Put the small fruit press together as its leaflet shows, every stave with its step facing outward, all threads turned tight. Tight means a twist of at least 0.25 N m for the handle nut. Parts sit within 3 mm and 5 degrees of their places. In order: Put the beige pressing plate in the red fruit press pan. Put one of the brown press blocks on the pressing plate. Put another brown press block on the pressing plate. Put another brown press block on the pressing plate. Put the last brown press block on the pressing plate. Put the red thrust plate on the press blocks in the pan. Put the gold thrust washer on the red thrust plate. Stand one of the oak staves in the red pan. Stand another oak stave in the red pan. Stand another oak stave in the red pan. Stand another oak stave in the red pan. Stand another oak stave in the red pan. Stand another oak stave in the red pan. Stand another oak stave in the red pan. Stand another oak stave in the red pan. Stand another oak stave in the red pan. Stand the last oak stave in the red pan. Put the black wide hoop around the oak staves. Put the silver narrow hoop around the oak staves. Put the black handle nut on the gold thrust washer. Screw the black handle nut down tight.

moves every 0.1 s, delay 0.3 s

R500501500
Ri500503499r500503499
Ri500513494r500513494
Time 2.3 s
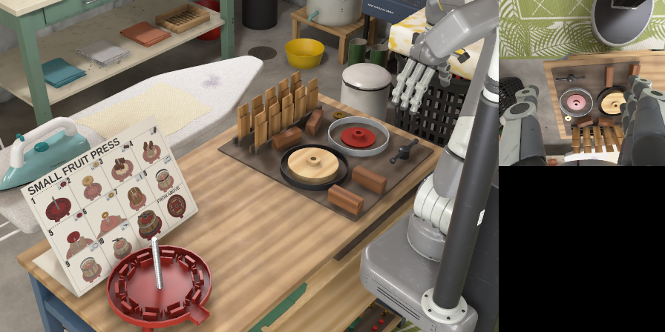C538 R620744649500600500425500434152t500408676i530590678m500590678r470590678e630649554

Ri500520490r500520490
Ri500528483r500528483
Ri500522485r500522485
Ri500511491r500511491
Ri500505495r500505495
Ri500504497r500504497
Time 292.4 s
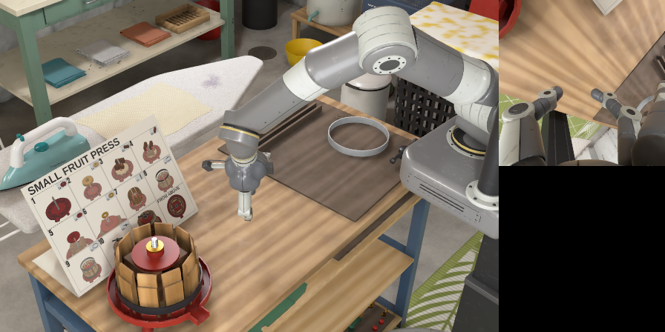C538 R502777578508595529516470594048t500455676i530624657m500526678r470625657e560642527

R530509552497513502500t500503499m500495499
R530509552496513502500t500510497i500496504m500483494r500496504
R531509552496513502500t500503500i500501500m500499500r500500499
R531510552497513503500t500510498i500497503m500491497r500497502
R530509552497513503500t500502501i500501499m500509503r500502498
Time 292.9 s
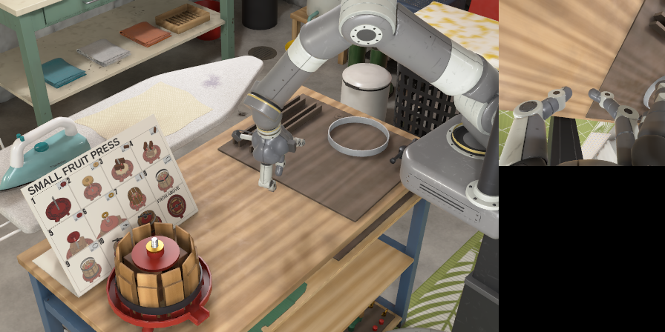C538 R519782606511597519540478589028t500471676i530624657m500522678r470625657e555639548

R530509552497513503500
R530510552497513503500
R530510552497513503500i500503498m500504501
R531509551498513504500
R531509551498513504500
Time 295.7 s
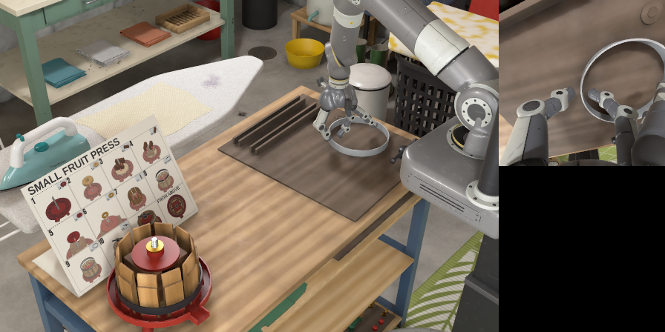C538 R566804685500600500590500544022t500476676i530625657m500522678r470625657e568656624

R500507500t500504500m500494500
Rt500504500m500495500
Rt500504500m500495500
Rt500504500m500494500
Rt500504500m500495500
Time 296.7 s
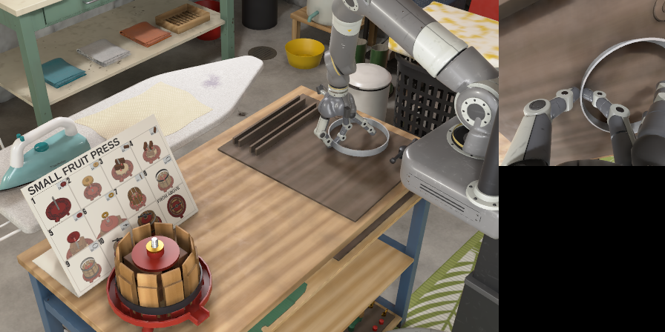C538 R566810685500600500590500544001t500485676i530625657m500509679r470625657e568661627

Rt500526486i500493506m500460474r500493506
Ri500492506m500462475r500492506
Ri500492506m500463476r500492506
Ri500492506r500492506
Ri500492505r500492505
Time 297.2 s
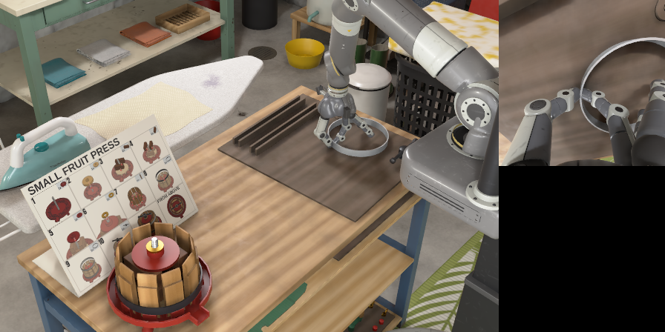C538 R566810685500600500590500544000t500487675i530619662m500506677r470618662e568661627

R501501500501500498500i500492505r500492505
R500499499503500495500i500492505r500492505
R498497499505500490500i500492505r500492505
R497494498508500485500
R495490498511499480500e455521448
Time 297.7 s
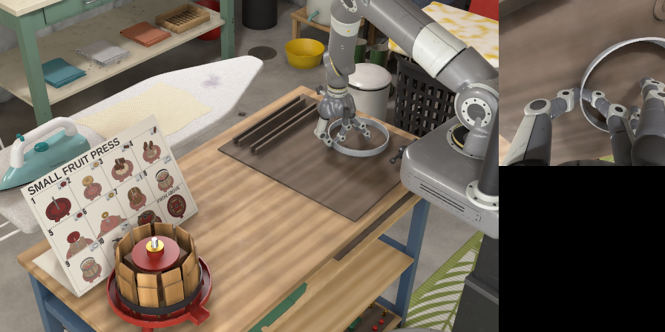C538 R566810685502600501590498544000t500487675i530607670m500506677r470606671e567661627

R495489498512499476500e457529444
R495488499513500474500e460541442
R496488499513500475500t500523488i500499500m500461474r500499500
R495485499512500478500
R497482499510500482500
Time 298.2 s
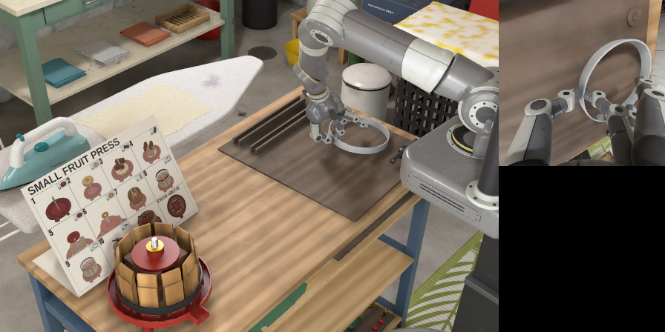C538 R565806684535592517582461541000t500489674i530600675m500508678r470599675e547670605

R499474500506499488500t500521489i500497501m500458471r500498501
R499468499503499494500
R497466495502499497500
R494470488501498498500
R488478479500495499500
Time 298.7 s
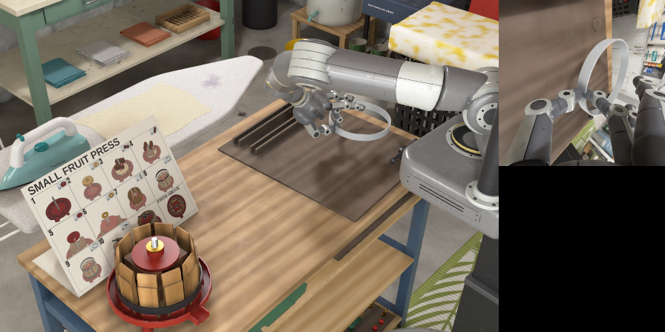C538 R564794684561574530566432533000t500489673i530597675m500509679r470598675e536687584

R484485471500492499500
R480490463501491498500
R476493458501490498500
R474494455500489499500t500520490i500499501r500499500
R475494455500489499500
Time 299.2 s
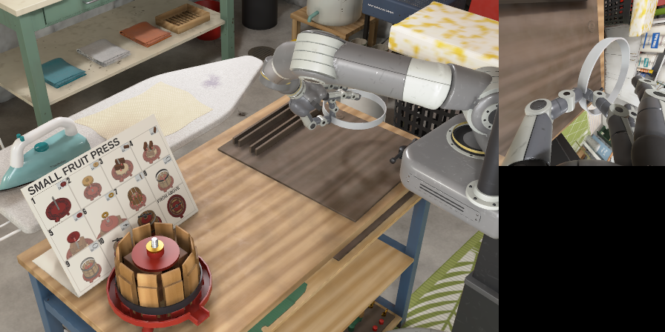C538 R558781673558573537562432539000t500489673i530596676m500509679r470596676e536676571

R476494455500489499500
R475494456501489499500
R474494456501488499500t500519491m500457470r500499500
R475494455500488499500
R475494455500489499500
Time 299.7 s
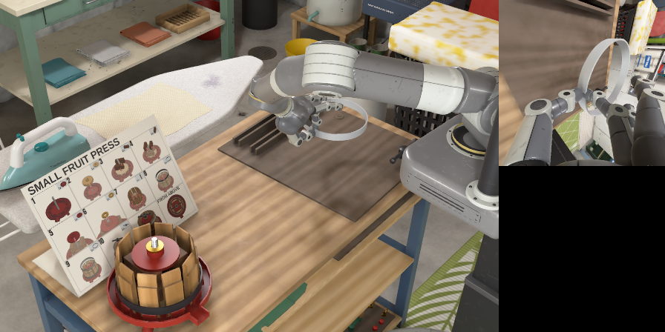C538 R543777649548573548552432551000t500490673i530595677m500509679r470595676e539669545

R475494456500489500500
R475494456500489500500
R475494456501489499500
R475494456501489499500
R475495456500489499500
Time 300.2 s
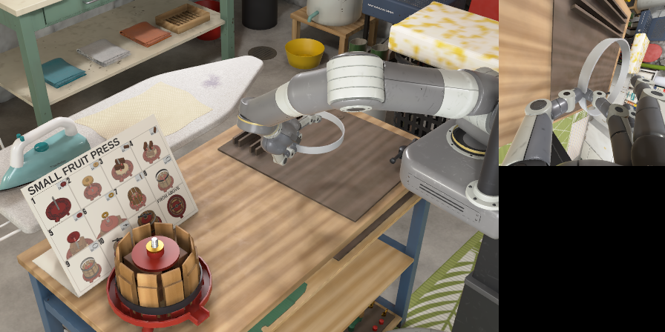C538 R528773625536573558540432562000t500490673i530595677m500509679r470594676e549663523

R475494456500488500500m500457469
R476494456501488500500
R476494455501489500500
R475494456500489499500
R475494457500488499500
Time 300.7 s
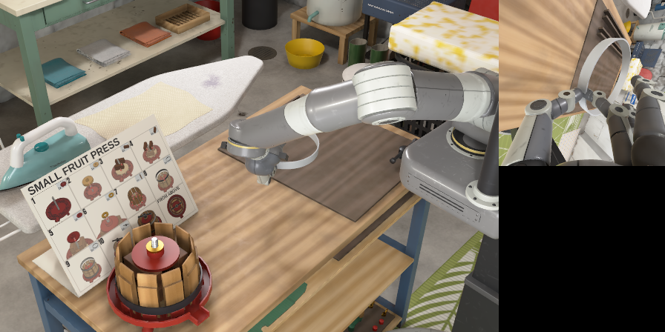C538 R514770600522574564525432569000t500490673i530595677m500509679r470594676e559660508

R475494457501488500500
R475494455501489500500t500518492m500456468
R475495455500489500500
R475494457500488500500
R475494457501488500500
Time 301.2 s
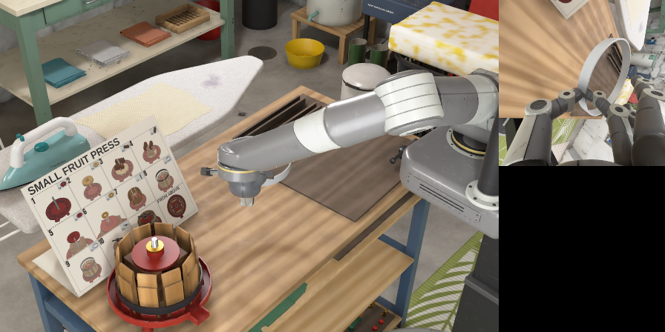C538 R500766579509574567510432573000t500490673i530595677m500509679r470594676e568660499

R475494457501488500500
R475494456500489500500
R475494457500489501500
R476494457501488501500
R476494456501488500500m500456467
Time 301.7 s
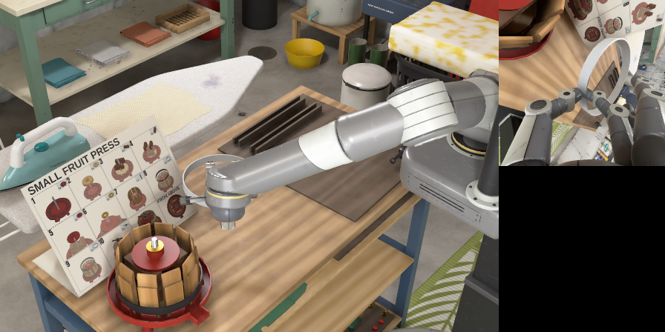C538 R484763551493574567492433574000t500490673i530595677m500509679r470594676e573661494

R475494456500488500500
R475494458500488501500
R476494459500489501500
R479495462500490501500t500517493m500455466
R482496469501491501500
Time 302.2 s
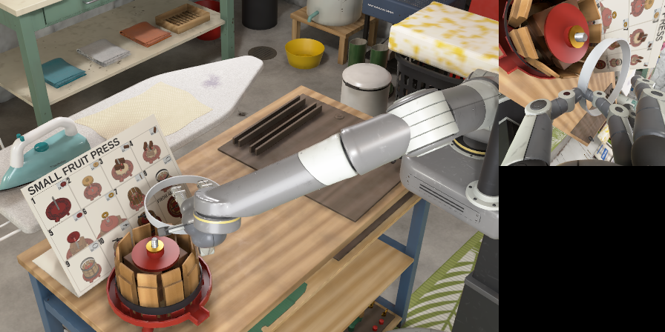C538 R469759527479575563475433570000t500490673i530595677m500509679r470594676e573665492

R486501478501493501500
R491508484500495501500
R495516491
R498520497
R500517500
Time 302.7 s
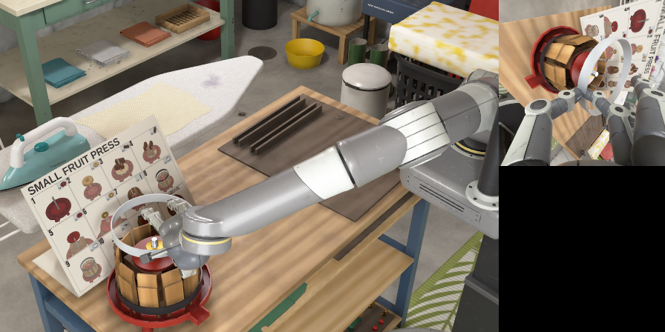C538 R459758510469575559464433566000t500489673i530595677m500509679r470594676e570671491

R501511500
R501505500
hold
Rt500517493m500455464
hold
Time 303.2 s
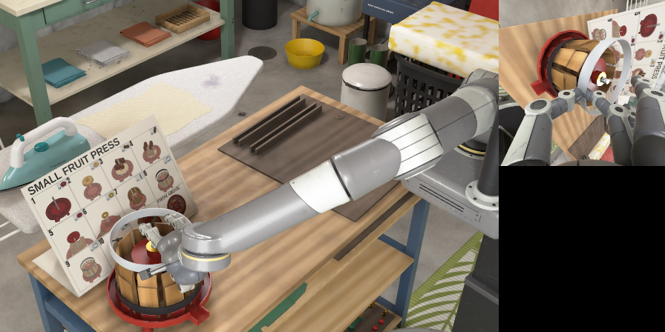C538 R458766508468575558464434565000t500489673i530595677m500509679r470594676e569677491

hold
hold
R500501501501500500500
R500502501500501499500
R500503500499501498500
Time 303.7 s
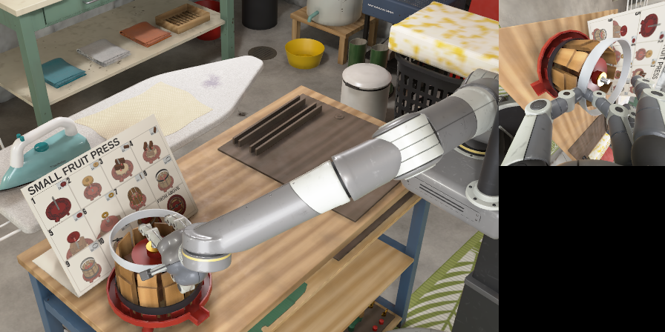C538 R458766508468575558464434566000t500489673i530595677m500509679r470594676e569677491

R500503500499501498500
R501503500499502499500t500516494m500454464
R500503500499502499500
R500503500499501498500
R500503501499501498500
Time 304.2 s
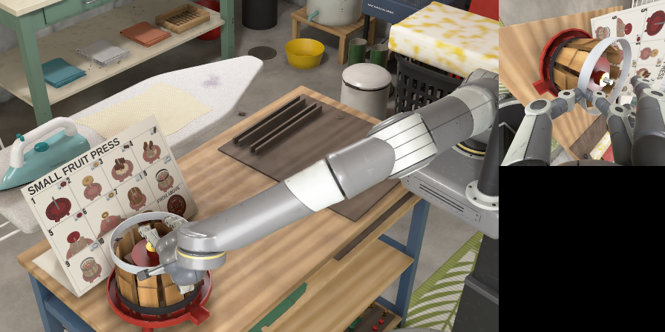C538 R458768508471577557463436568000t500489673i530595677m500509679r470594676e566677493

R500502500
R500502500499500500500
R501502500499500499500
R500502501499500499500
R500502501499500500500t500516494m500454463
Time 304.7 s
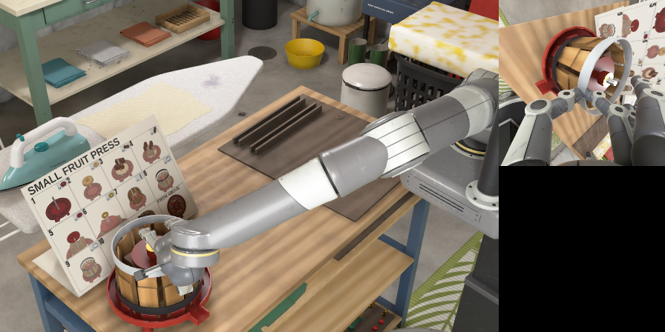C538 R457769508475580555462440570000t500489674i530595677m500509679r470594676e564679495

R501502500499500500500
R501502500
R500502500500500500500
R500503500499500500500
R501503500
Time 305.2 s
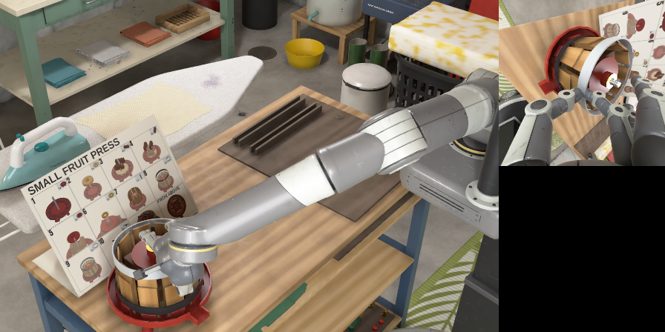C538 R458771508476582552461443572000t500489674i530595677m500509679r470594676e563678496

R501502500500500500500
Rt500515494m500453462
hold
hold
R501502501500500500500t500509498i500501499m500466477r500502500
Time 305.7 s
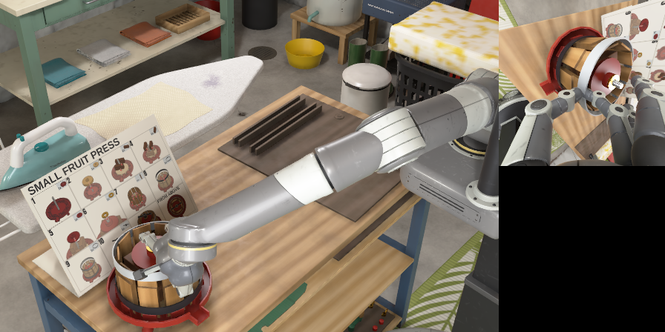C538 R457772508477583551461444573000t500489674i530595677m500509679r470594676e562678497

Rt500484507i500507495m500491493r500508496
Rt500434506i500515490m500546504r500514492
Rt500406491m500594491r500515490
R500501500500500500500t500411477i500517488m500601485r500511492
R500500500i500512491m500566479r500511491
Rm500528485r500509493
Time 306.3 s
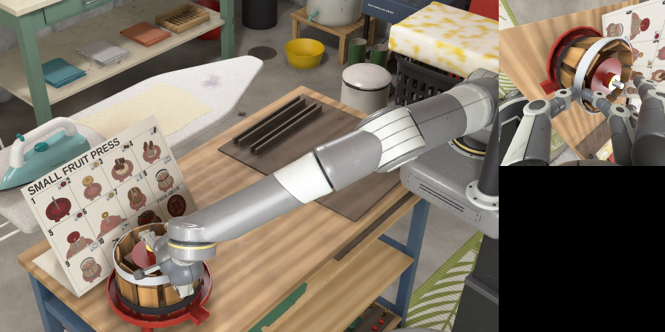C538 R458772508477583550460445574004t500481678i530598674m500508678r470599674e562677497

Rt500488491m500513491
hold
Rt500496497
Rt500497497
R500498500t500511509i500491505m500491505r500491505
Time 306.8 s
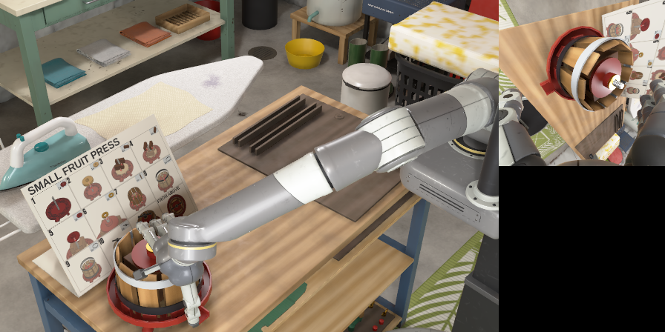C538 R458772508477583550460445573152t500384660i530618660m500615663r470618661e562677497

R500493500t500514511i500487508m500487508r500487508
R501488501500501500500t500512510i500488508m500488508r500488508
R504484503500502500500t500512509i500489508m500489508r500490508
R508486509499504500500t500511508i500488509m500488509r500487509
R516495517498508499500t500512508i500488508m500487508r500486509
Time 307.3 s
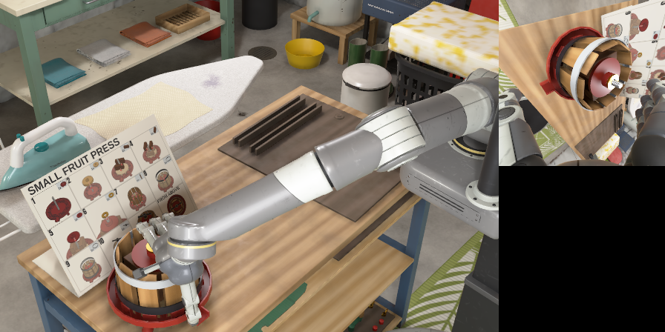C538 R457771508477583550460445573152t500388663i530611664m500611664r470611664e562677497

R524502525498512499500t500514506i500487507m500486507r500485507
R531506533497516499500t500514504i500486504m500486504r500486504
R537507539496519499500i500487502m500489502r500487501
R540507544496521499500t500501500i500488500m500488500r500489500
R541508545496521499500t500496499i500489499m500489499r500490499
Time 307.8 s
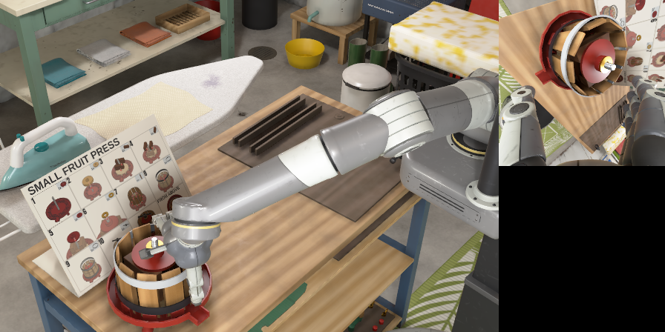C538 R465766516484585551470447579152t500405674i530594676m500593676r470593677e565668497

R542508545496521499500t500500499i500489500m500489500r500489500
R542508545496522499500t500510500i500488500m500489500r500489500
R542508545496522500500t500512500i500488500m500488500r500488500
R542508545496521500500t500512500i500488500m500489500r500489500e500484513
R542508545496521501500t500511500i500488500m500488500r500489500e498485515
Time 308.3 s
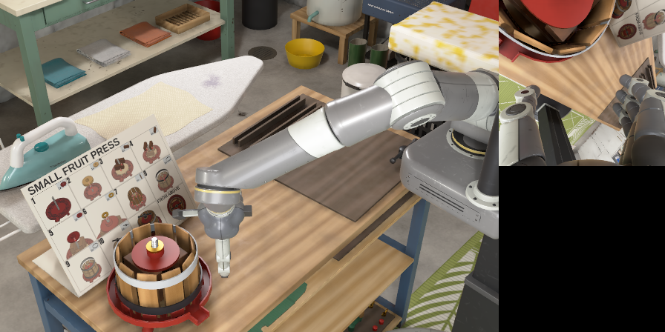C538 R487770538503589546502454589139t500411676i530573678m500574678r470573678e568656502

R542508544496522501500t500511500i500488500m500488500r500488500e496484518
R542508545496521501500t500511500i500488500m500488500r500488500e494485521
R542508545496521502500t500512500i500488500m500488500r500488500e493486523
R542508545496521503500t500512500i500488500m500488500r500488500
R543508545497521503500t500512500i500488500m500488500r500488500
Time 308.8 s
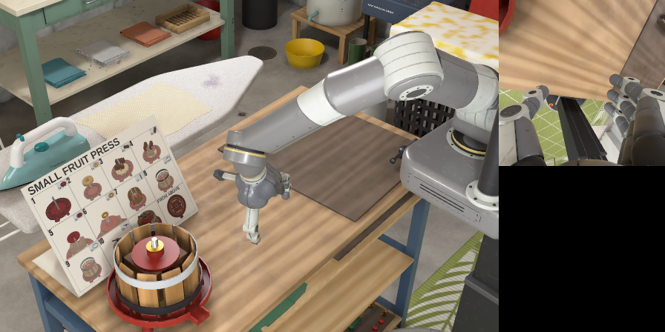C538 R509774560517592535536461585108t500426676i530557678m500558678r470558678e568646510

R543508545497521503500t500512500i500495500m500489500r500490500
R542508545497521503500t500511500i500495500m500495500r500495500
R542508545498522503500t500511500i500496500m500496500r500496500
R543508545499522503500t500511500r500498500
R543508545499521504500t500512500
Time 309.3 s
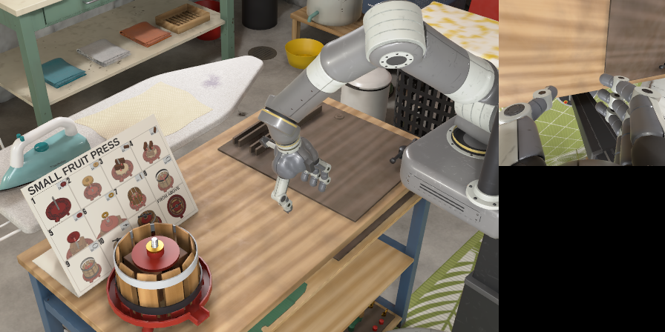C538 R536778587523596518572471563071t500444676i530539678m500538678r470538678e563639526

R543508545499521505500t500503499i500498499m500498499r500498499
R544508545499521504500t500510498i500493499m500494499r500494499
R543508544499521504500t500503499i500499500m500499500r500499500
R542508543500520504500t500510498i500497499m500497499r500496499
R542508542501520504500t500501501i500503501m500503501r500503501
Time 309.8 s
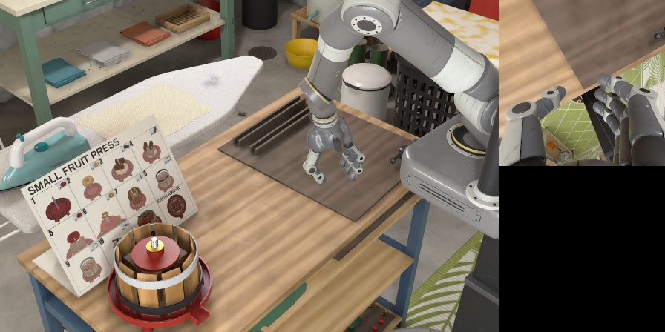C538 R557782609521598506592478532053t500458676i530535678m500535678r470535678e557635552

R542508542501520504500t500500501
R541507542501520505500i500503501m500503501
R542508543502520505500
R544508543502521504500
R543508544502522504500
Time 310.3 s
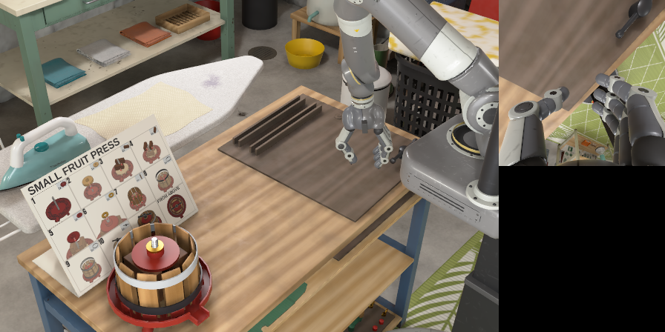C538 R584787635513599498599487489045t500464676i530533678m500533678r470533678e559636585

R542508543502521504500
R540508539503519503500
R534508533503516502500
R525511525502512502500
R516513517502508501500
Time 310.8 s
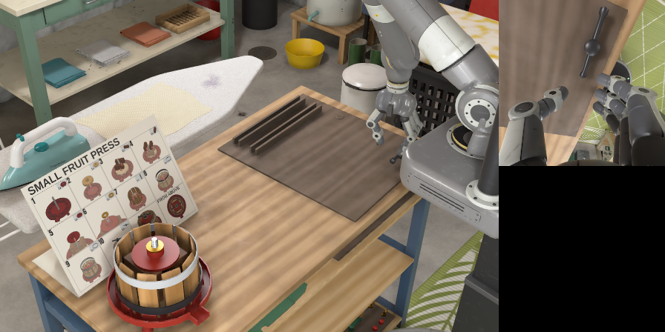C538 R607791658503600497587495451047t500463676i530534678m500534678r470534679e571642615

R507513508
R502511502501501500500
hold
hold
hold
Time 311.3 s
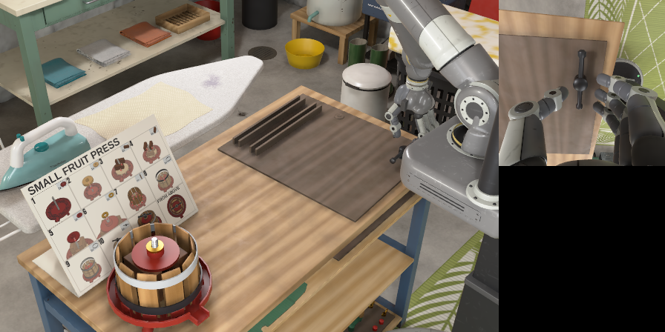C538 R620796671500600499575499434047t500463676i530534678m500534678r470534679e578649628

R499506500
R499512500
R500518501
R500521500t500504500i500495500m500495500r500495500
R499519500t500505500r500494500
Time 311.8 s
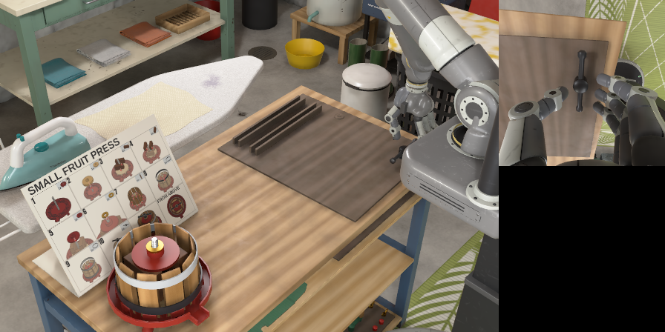C538 R620799671500600500575500434047t500463676i530534678m500534678r470534679e578651630

R499514500t500505500i500495500m500494500r500494500e499510505
R500507500t500505500i500494500m500494500r500494500e499505502
Rt500505500i500495500m500494500r500494500e500501500
Rt500505500i500494500m500494500r500494500
Rt500505500i500494500m500498500r500494500
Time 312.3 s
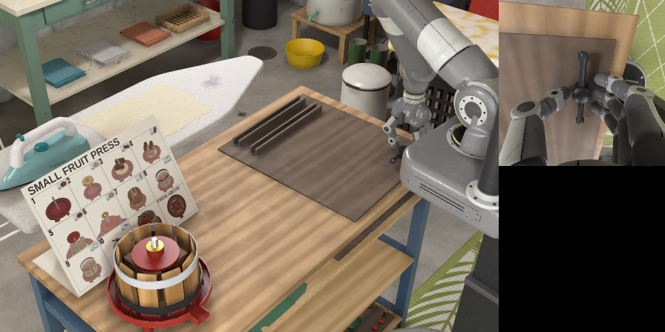C538 R619808671500600500575500434040t500467676i530530678m500530678r470530679e578658634

Rt500500499i500494500m500500499r500494500
Rt500499500i500494500r500494500
Ri500494500r500494500
Ri500494500r500494500
Ri500494500r500494500
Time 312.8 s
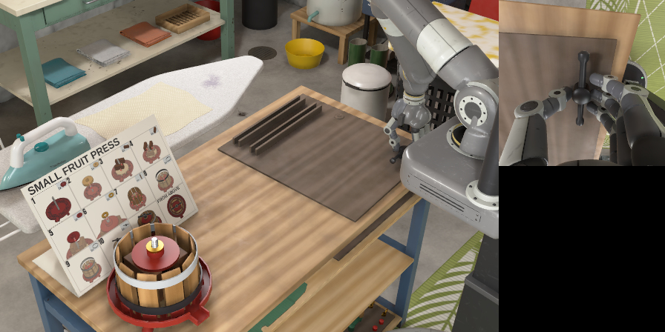C538 R619808671500600500575500434031t500471676i530521678m500526679r470520679e578658634

Ri500494499r500494499
Ri500494499r500499499
Rt500506499i500498499m500498500r500497499
Rt500512496i500497498m500496499r500495498
Rt500516495i500495498m500494499r500492497
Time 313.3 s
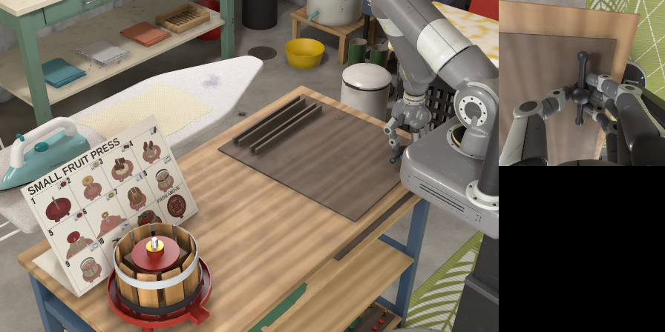C538 R619808671500600500575500434033t500470676i530514679m500526678r470513679e578658634

Ri500494497m500494498
Ri500493497r500491496
Rm500494498
Rr500491497
Rr500492497
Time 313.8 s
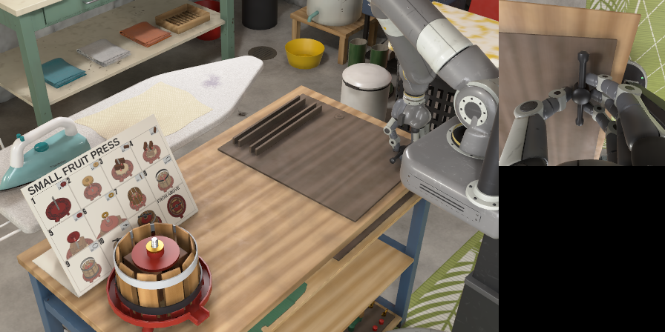C538 R619809671500600500575500434029t500472676i530513678m500524678r470513679e578658634

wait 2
R500497500
R500493500
R498489498
R496487495500498500500
R489488491500494500500
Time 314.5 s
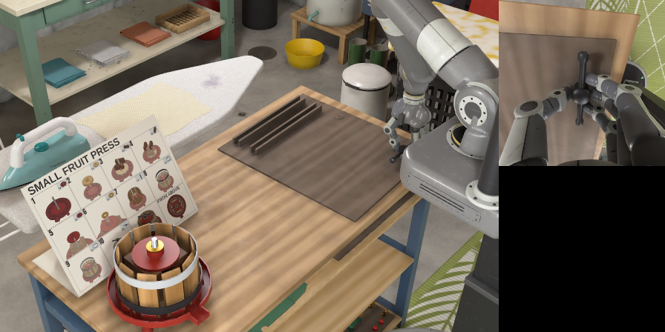C538 R619808671500600500575500434029t500472676i530513678m500524677r470512678e578658634

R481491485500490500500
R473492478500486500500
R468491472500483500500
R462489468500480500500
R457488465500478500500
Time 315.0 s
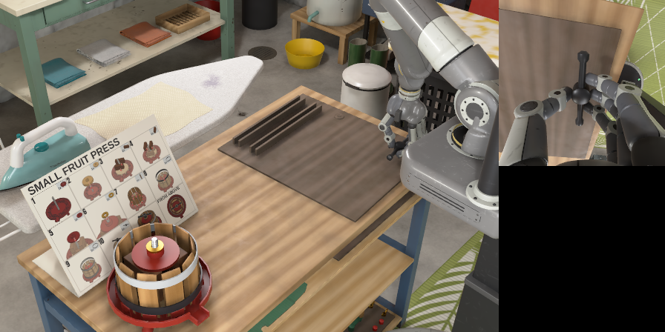C538 R613802666500600500582500443029t500472676i530513678m500524677r470512678e576651628

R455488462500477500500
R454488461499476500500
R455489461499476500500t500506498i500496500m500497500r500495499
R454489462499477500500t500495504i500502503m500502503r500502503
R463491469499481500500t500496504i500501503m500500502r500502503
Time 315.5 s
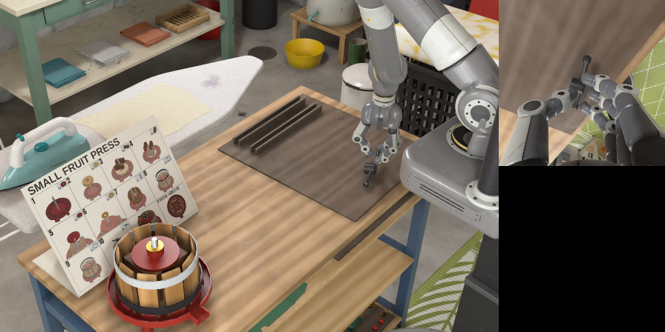C538 R590795647500600501598500481014t500482673i530507676m500519676r470506676e570639610

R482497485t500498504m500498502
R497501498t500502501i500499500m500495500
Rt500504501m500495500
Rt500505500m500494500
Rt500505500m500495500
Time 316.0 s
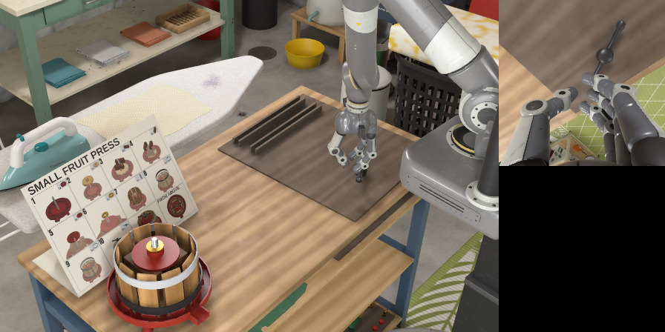C538 R572790632501600501599499512015t500481675i530507678m500519678r470507678e566632591

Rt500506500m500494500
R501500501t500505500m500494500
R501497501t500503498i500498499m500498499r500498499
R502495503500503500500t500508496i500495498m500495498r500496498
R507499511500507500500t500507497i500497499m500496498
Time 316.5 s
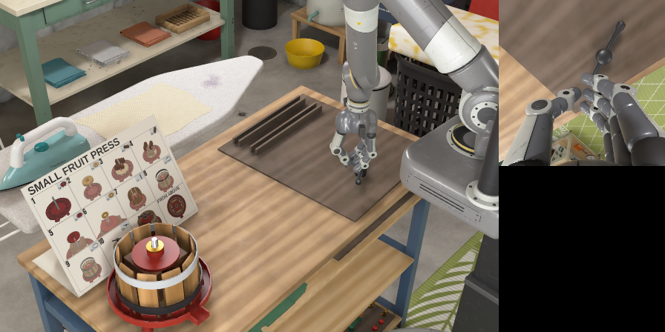C538 R572790633500600500599500512001t500487676i530507678m500511678r470507678e566632592

R512505519500512500500t500502499i500500501m500498499r500500499
R517510527500517500500t500501500i500502501r500501501
R520513530500519500500t500499500i500502501m500499499r500503501
R517516526500516500500t500492501i500510501m500506500r500511502
R512517518500512500500t500480501i500522501m500516500r500523501
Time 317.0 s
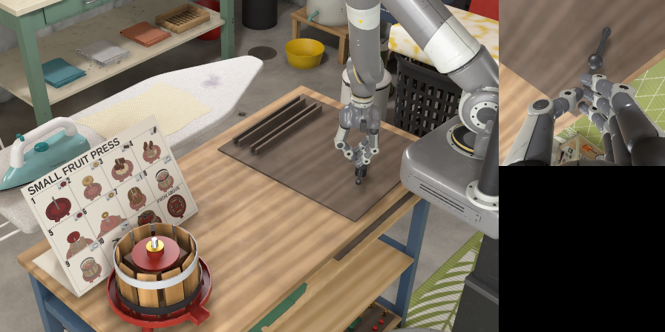C538 R575789637500600500600500501000t500491675i530504677m500510678r470503677e566632594

R506515509t500475501i500519500m500523500r500519500
R502511503501502500500t500480500i500521500m500519500r500519500
R500506500r500513500
hold
Rr500504500
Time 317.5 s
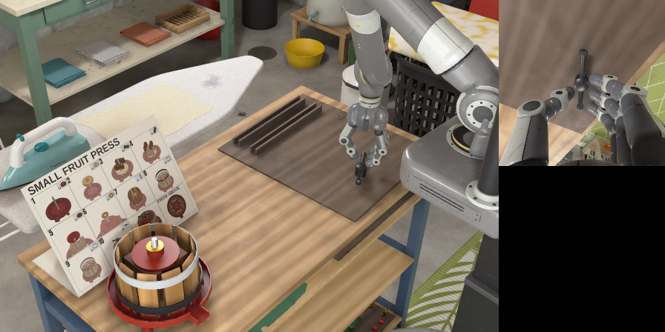C538 R583798649500600499597500475033t500471676i530524678m500527678r470524678e564642606

hold
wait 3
R500506500
R500512500
R500517500
R500520500500499500500t500504500i500495500m500496500r500495500
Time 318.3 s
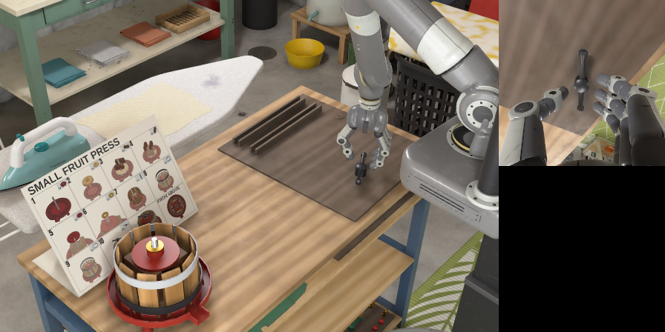C538 R583798649500600500597500475048t500463676i530534678m500534678r470534678e564642607

R500518500t500505500i500494500m500495500
R501513500t500505500i500494500m500495500r500494500
R500507500t500505500i500494500m500495500r500494500
R500503500t500505500i500494500m500495500r500494500
Rt500505500i500494500m500495500r500494500
